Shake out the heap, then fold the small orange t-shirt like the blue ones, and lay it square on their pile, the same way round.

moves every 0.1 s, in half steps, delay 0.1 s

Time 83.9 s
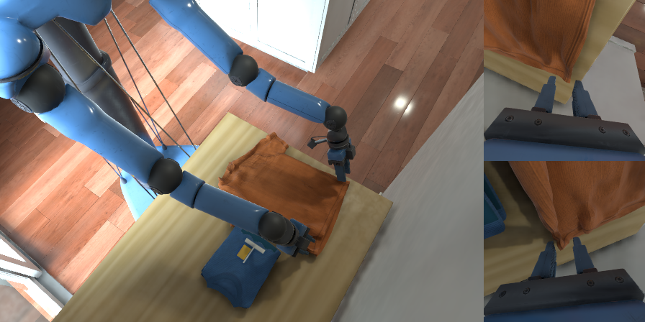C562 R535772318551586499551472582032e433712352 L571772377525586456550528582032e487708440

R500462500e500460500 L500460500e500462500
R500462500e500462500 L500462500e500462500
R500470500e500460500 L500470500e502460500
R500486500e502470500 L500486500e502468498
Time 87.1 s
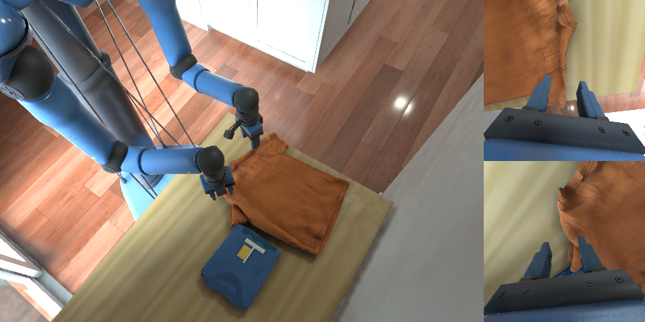C562 R466766361503600499595498531048e389727376 L490766410503600499444502583047e434727465

R487500508501504504500 L485500506
hold
R500500500 L500500500
hold
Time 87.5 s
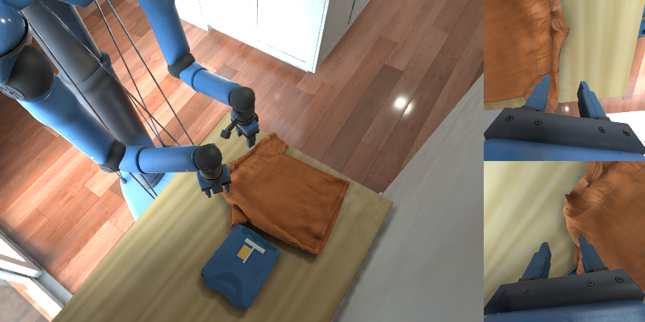C562 R464766362500600499596500529051e387727376 L487766412501600500440500580050e432727466

hold
hold
R502510500502498500500 L500510498
R506522499502496500497 L499522496500498502500
R508530501500494500500 L499530496
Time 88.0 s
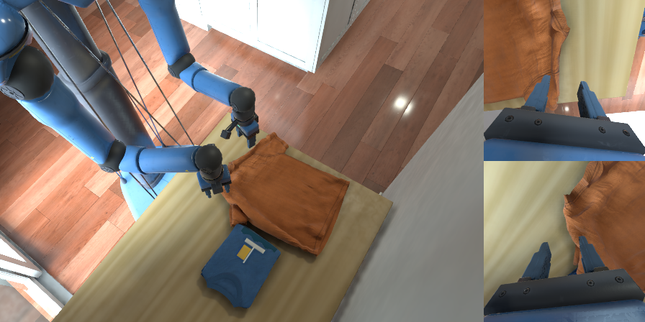C562 R464767362500600500596500530051e387727376 L487767411501600500440500580050e432727466

R508534501500492500500 L501534494500498500497
R510538500500490500500 L501538494
R510538500500490500500 L501540494500498500500
R508536501500492498500 L499538494500496500500
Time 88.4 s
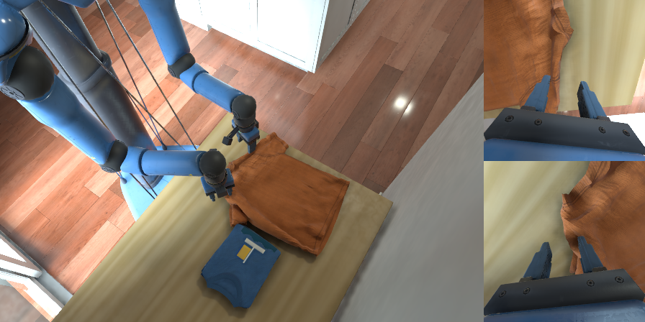C562 R466775362500600500594500535048e388727376 L487775410500600500439500579050e432727467

R508534501502492498500 L499534494
R506530501502494500500 L499528496
R506520499500496500497 L502520498498498500500
R502510500 L502510500
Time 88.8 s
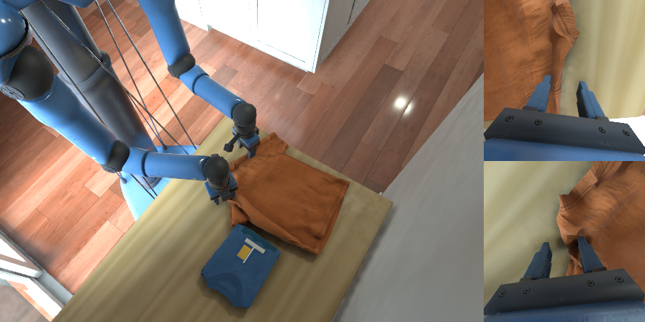C562 R468783362500600501591500541048e389727376 L487783409500600501438499578047e432727466

L500504500500500500500
hold
R500502500
hold
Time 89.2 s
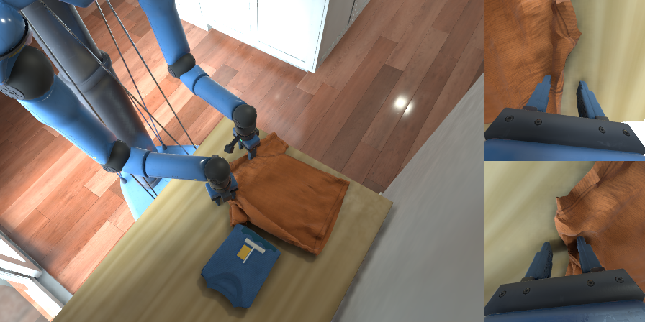C562 R468784362501600501591499542045e389726376 L487784409500600500437500578047e432727466

hold
R498502500500500500478 L500500500500500500476
hold
hold
hold
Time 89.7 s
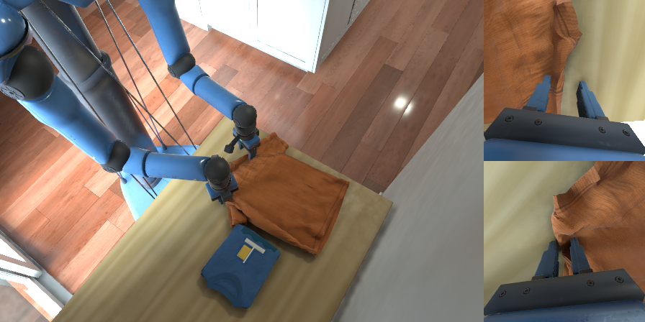C562 R468784362501600501591499542023e389727376 L487784409500600500437500578047e432727466

hold
hold
R498502500500500502477 L498500500500500500477
hold
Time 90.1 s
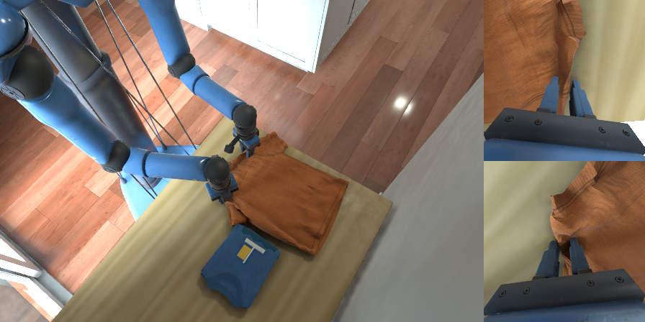C562 R468784362501600501591499542023e389727376 L487784409500600500437500578023e432727466

L500500500
hold
hold
hold
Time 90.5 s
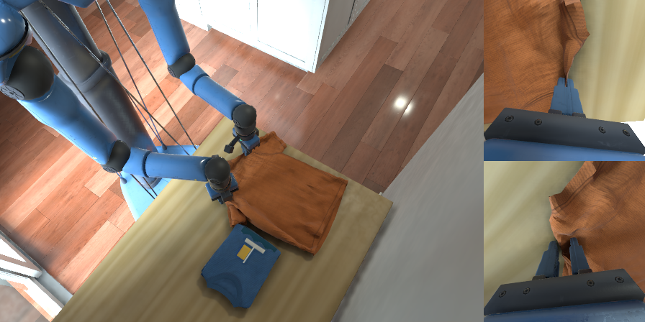C562 R468784362501600501591499542022e389726376 L487784409500600500437500578002e432727466

hold
hold
L500500500
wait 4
R496494501497506496500 L500492502497500496500
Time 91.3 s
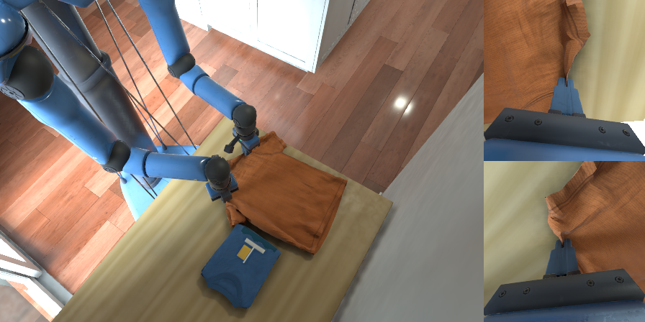C562 R468784362500600501591499542003e389726376 L487784409500600500437500578002e432727466

R492484501495514493500 L501482504495500493500
R490476504493518491500 L499476506495500491500
R487474506492520489500 L497474509494500489500
R485478508492522489500 L497478509492500489500
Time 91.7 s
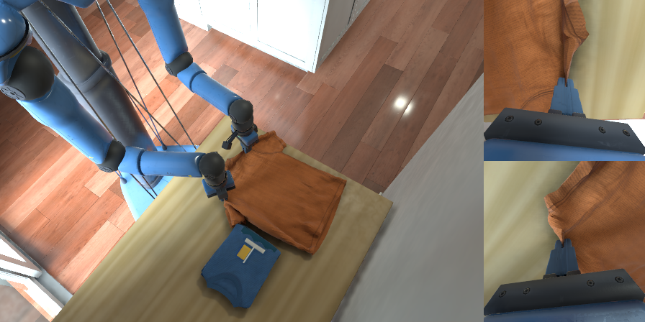C562 R467780363506600496595496532003e385727377 L487780410505600497438506578002e430728469

R485484510494522489500 L497486509492500489500
R482492513496522490500 L494492511495500491500
R478498516499522492500 L488496514495500493500
R475500522499522492500 L483500521495500495500
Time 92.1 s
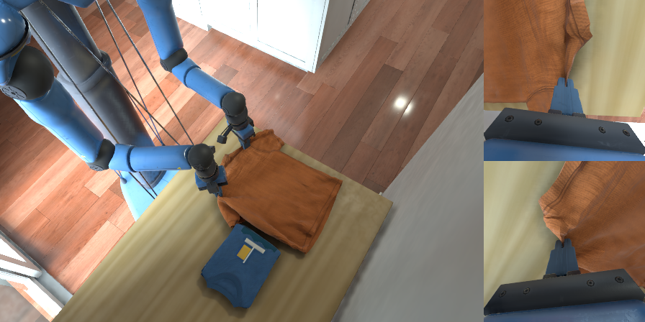C562 R463777365513599491598489516003e377728378 L486777412513599492438515577002e425728474

R470502527501522492500 L481502523495500495500
R468502529501522492500 L478502528497498494500
R466502530501522492500 L474500530497498494500
R466504532501522494500 L474502530497498494500
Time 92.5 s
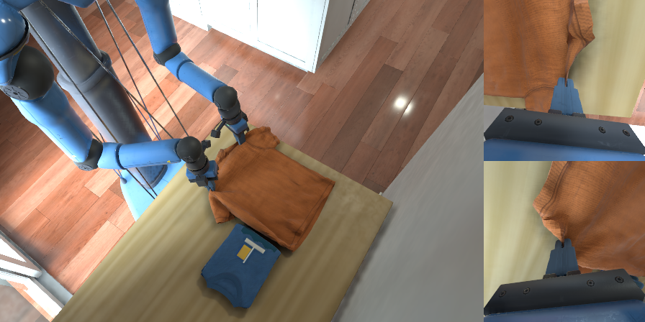C562 R456778371517598489598483499003e367728379 L481778418517598489438519576002e418727481

R468504531501520494500 L476502528497498496500
R470502529501518494500 L478502526495498497500
R473502524501516494500 L479502523
R479502521501512496500 L483500519498498498500
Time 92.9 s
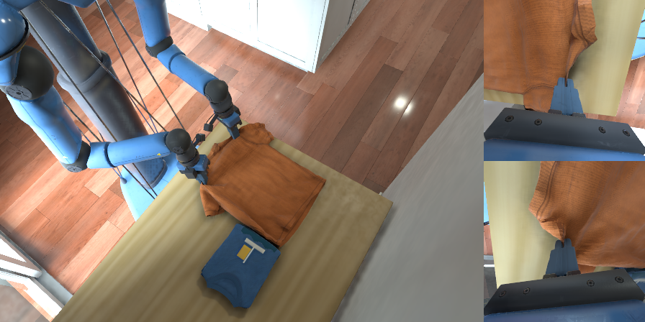C562 R449778378520597486596478484003e358727377 L476778424520597486438523575002e410725489

R484502515500510498500 L488500514500498498500
R491500507500506498500 L495500507
hold
hold
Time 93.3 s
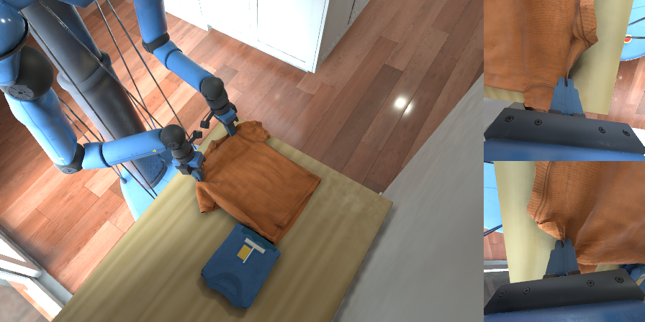C562 R446779381522597485595476479003e355726375 L474778426521597486438524574002e407724493

hold
hold
R500502500 L498502502498498498500
R502504502500498500500 L497504505
R504506501 L497506507498498500500
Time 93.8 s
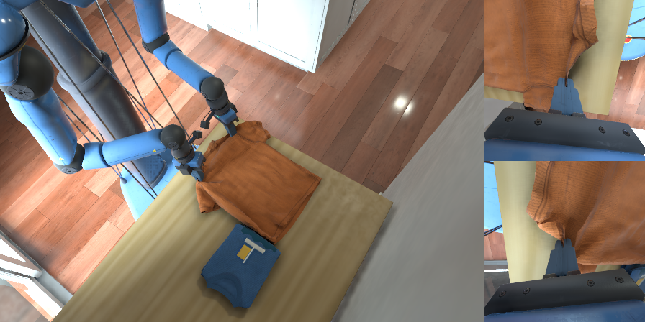C562 R446779381522597485595476479003e355726375 L474778426522597486437525574002e407724493

R504506501498496502500 L497506507498496500500
R504506501498496502500 L497508507500494500500
R506506501500496500500 L497508507500496500500
R506506501500496500500 L495508507498496500500
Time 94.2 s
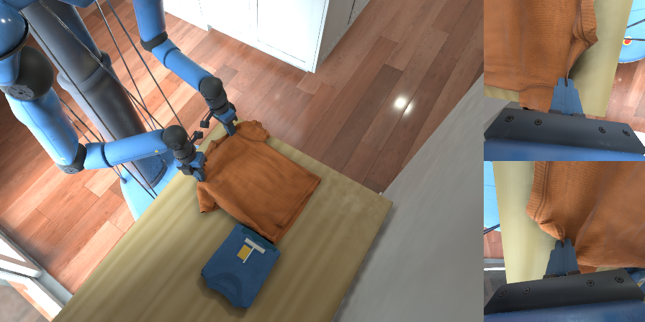C562 R447780381521597485596477482003e356726376 L473780428522597486435525572002e406723494

R504506501500496500500 L495508507498496500500
R502506502 L497506505498496500500
R502504500500498500500 L498504502
hold
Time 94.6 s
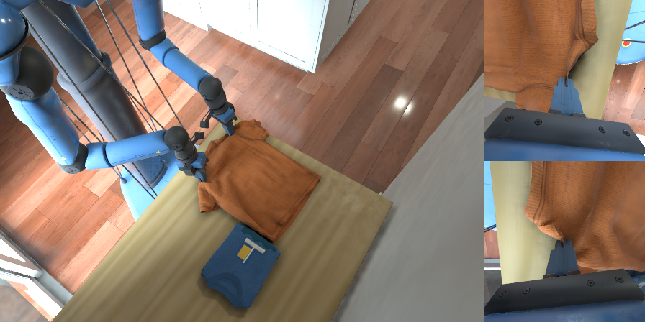C562 R448782381521597486596477484003e357726376 L472782429522596485433526570002e404722496

R500500500
hold
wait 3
R496500501
R490500502500502500500
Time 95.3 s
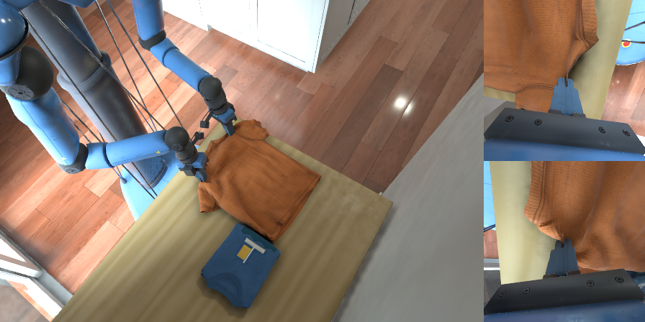C562 R448782381521597486596477485003e357726376 L472782429522596485433526569002e404722496

R488502504500504498500
R488502504500504498500
R488500504
R490500502500502500500
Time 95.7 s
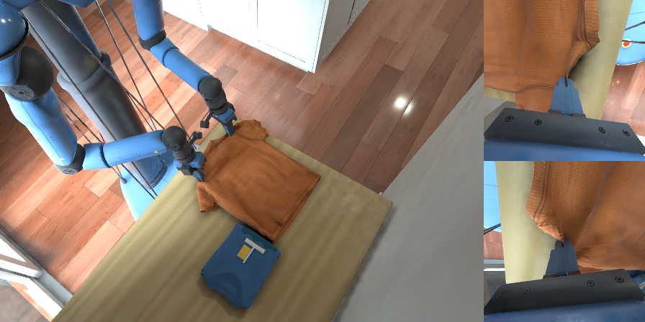C562 R446782382522596486596476483003e354726375 L472782429522596485433526569002e404722496

R494500501
R498500500500502500500
hold
hold
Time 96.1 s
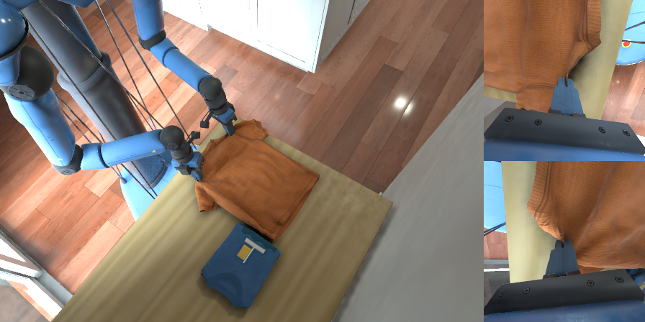C562 R445782382522596485595476482003e353726375 L472782429522596485433526569002e404722496

R500500500500500500527 L500500502500500500527
hold
hold
hold
hold
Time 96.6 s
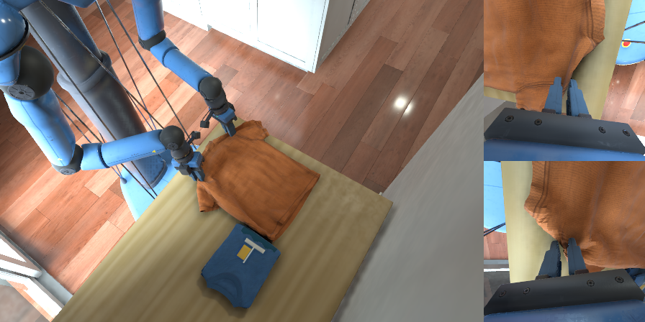C562 R445782382522596485595476482024e353726375 L472782429522596485433526569021e404722496

hold
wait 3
R498486500500498500503 L500488500502502500503
R496472501498494502505 L498476502502504500505
R496464501498492502500 L498466502502506500500
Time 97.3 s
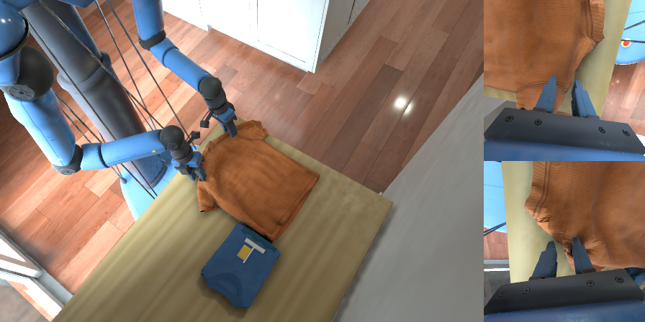C562 R444781382522596485595476483030e353726375 L472781429522597486433526570029e404722496

R496458501498492500508 L499462504502508500508
R494458499498492502500 L499460504502510498500
R496460499498490502500 L499462504504510497500
R502468500498490502500 L501464504504510499500
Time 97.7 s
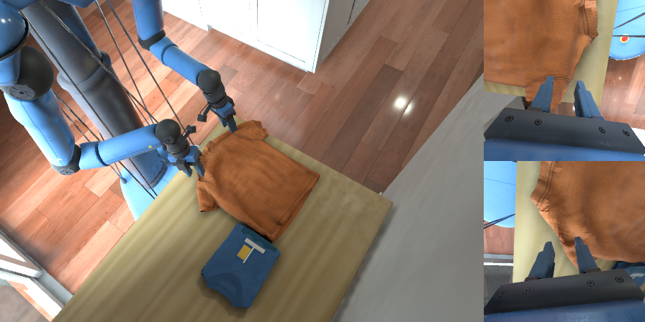C562 R443772382521597485597477489038e353726374 L472773430522596485438525574038e403722496

R506478499498490502504 L504468501502510500503
R512484500496488503500 L508474501504512499500
R520488499496486503500 L509478503504514497500
R534488499496484501500 L510478502504518497500
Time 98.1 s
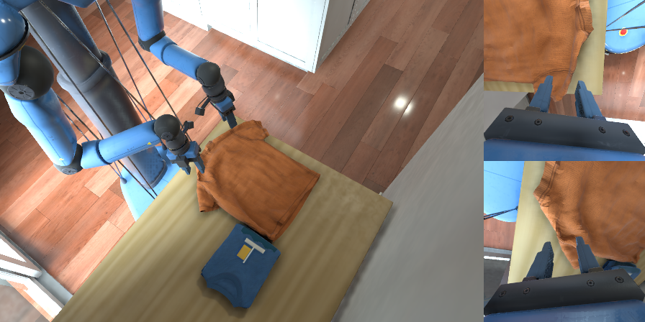C562 R444767382521597485598478498042e355726375 L473766431521597486445524580041e404723494

R543488501494482501500 L512478502506520497504
R553486502494482501500 L516478501506522497500
R563482502494480501503 L519478503506524497500
R571480503492478503500 L521478503506524497500
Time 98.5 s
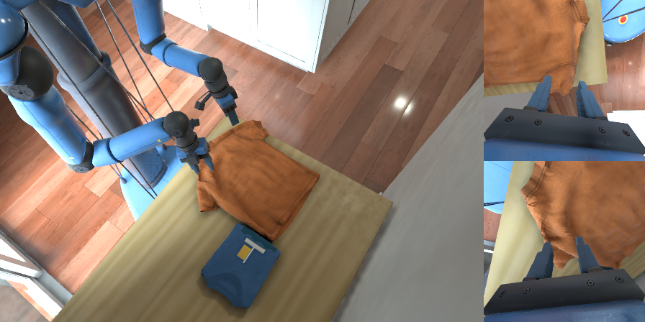C562 R454764382522596485597479512042e365727377 L475761431521597486458522588045e405724491

R578480504490478504504 L521478503506526497500
R583480503490478502500 L521478503506528497500
R590478504492476501505 L521478503508528497504
R594476504492476501500 L523478505507528495500
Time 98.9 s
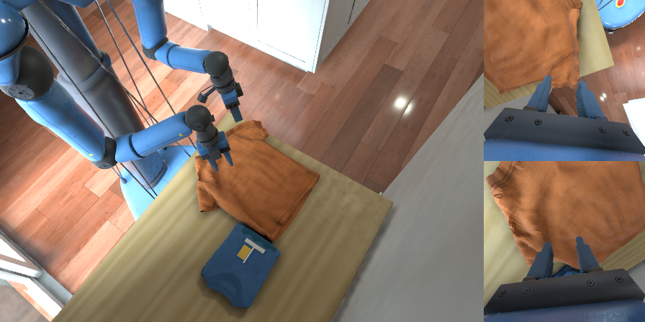C562 R474759383523596482593483532042e387727381 L481755432521597486480518596045e409725485

R596476503492476499500 L525480504505530495505
R598476505490474500500 L525482504506530497500
R600476505490474502504 L525482504508530497506
R600476505492476501500 L525482502507530495500
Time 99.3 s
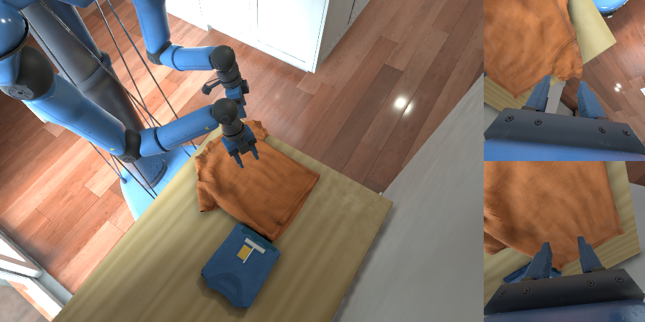C562 R492755384526595480587486548047e402723383 L485751433521597486500514599050e412726482

R598476505492476499500 L525482502507528495500
R596476505490476500500 L523482503506528497500
R594476506492478501500 L521484503506526497500
R590478506492478501500 L521486505506526497503
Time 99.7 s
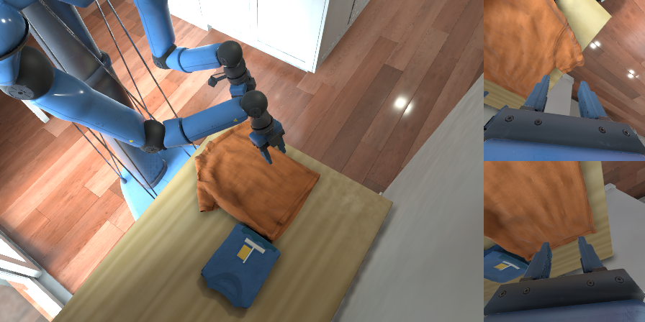C562 R517749386529593478575492566048e426711387 L491747434520597486526508596051e419728477

R584480505492480499500 L521486505506524497500
R578482504494482499500 L519486503506522497500
R571482503494482499500 L516486501506520497500
R563484504494484499500 L514488502504518497500
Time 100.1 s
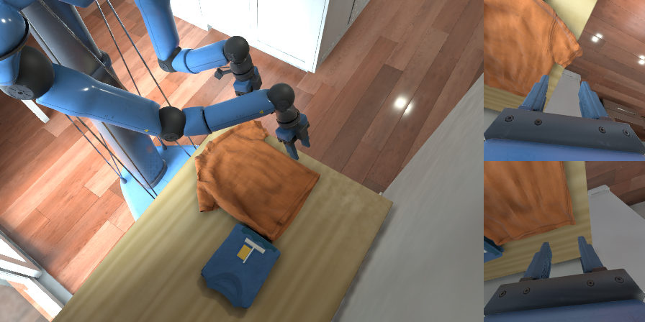C562 R534745387531592478565496576048e437701388 L495744435520597487541504591054e423728475

R555488504496488499500 L512490502504516497500
R545490503498490500500 L510492502504514497500
R533490503498490500500 L508494501502510498500
R516494501 L504496499
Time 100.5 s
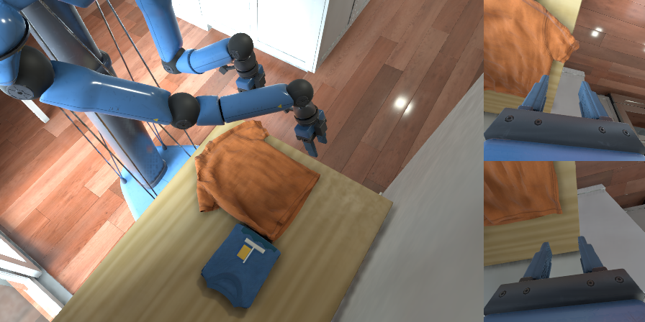C562 R546742388533592478557500582048e448688389 L498742435520597487553500585054e426728473

R504498501 L500498500500502500500
hold
L500500500
hold
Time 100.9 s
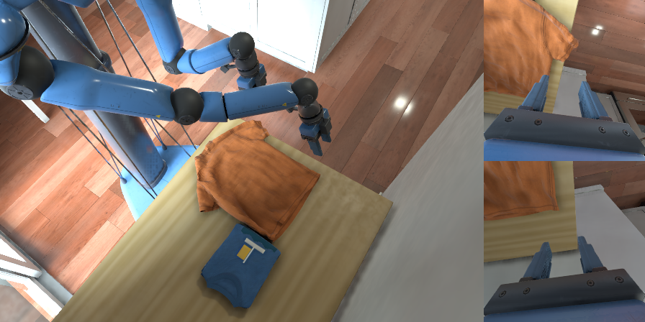C562 R549741388534592478555500584048e450685390 L499742435520597487555500584054e427728472

R500508500e500506500 L500508500e498506500
R500522500e500520500 L500522500e498520500
R500536500e500534500 L500536500e498534500
R500546500e500540500 L500546500e496540503
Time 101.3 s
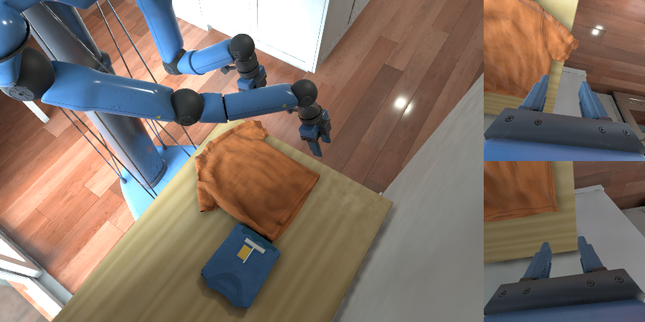C562 R549745388534592478555500584048e450689390 L499746435520597487555500584054e426732473

R500548500e500540500 L500548500e494540503
R500542500e500538500 L500540500e498540500
R500538500e500538500 L500538500e500540500
R500538500e500540500 L498538500e500540500
